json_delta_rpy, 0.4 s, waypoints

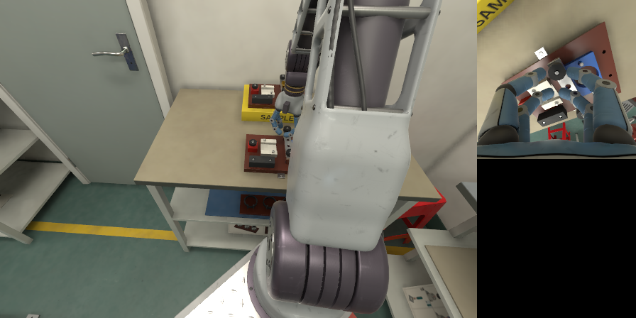R 622 -339 77, 1 0 -100, -95 -33 0, 31, tips 18 -23 146, 18 24 146, -18 11 142, -18 -12 142. Base. Camera 287 141 543, 52 -42 -74, -63 -78 0

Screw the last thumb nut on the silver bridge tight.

{"arm": {"position": {"x": -12.6, "y": -13.2, "z": 0.2}, "rotation": {"roll": -0.2, "pitch": 0.3, "yaw": 57.7}, "grip": 0.23, "thumb": {"thumb_x": 0.0, "thumb_y": 1.0, "thumb_z": 0.0}, "index": {"index_x": 0.0, "index_y": -1.0, "index_z": 0.0}, "middle": {"middle_x": 0.0, "middle_y": 10.2, "middle_z": 3.4}, "ring": {"ring_x": 0.0, "ring_y": -9.0, "ring_z": 3.4}}, "base": {"forward": 0.0, "left": 0.1, "turn_left": 0.0}}
